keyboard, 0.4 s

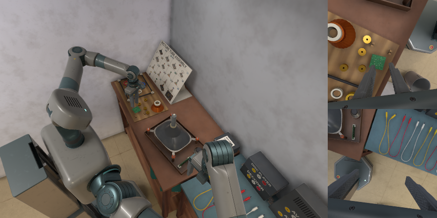R 160 765 269, 0 100 0, 63 0 -78, 128. L -185 1045 935, -4 100 -9, -50 -9 -86, 37. Base. Camera 1144, 1 76 65, 100 -2 0

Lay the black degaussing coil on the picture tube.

L> a42 f25 w75 k2 q8 j1
